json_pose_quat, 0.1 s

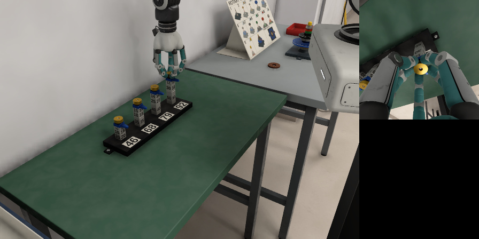R 575 -277 140, 0 0 -100, -97 23 0, 24, tips 0 -16 146, 18 -7 146, 14 18 146, -13 17 146, -16 -6 146. Base. Camera 295 741 599, 20 -83 -53, -97 -22 -2
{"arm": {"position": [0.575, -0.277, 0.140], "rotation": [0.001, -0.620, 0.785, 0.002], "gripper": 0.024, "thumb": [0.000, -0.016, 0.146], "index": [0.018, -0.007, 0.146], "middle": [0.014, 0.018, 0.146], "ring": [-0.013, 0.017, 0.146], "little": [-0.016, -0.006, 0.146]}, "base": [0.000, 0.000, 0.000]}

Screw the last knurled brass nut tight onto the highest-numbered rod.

{"arm": {"position": [0.574, -0.278, 0.141], "rotation": [-0.002, -0.634, 0.774, -0.001], "gripper": 0.025, "thumb": [0.000, -0.017, 0.146], "middle": [0.014, 0.019, 0.146], "ring": [-0.012, 0.018, 0.146], "little": [-0.017, -0.006, 0.146]}}
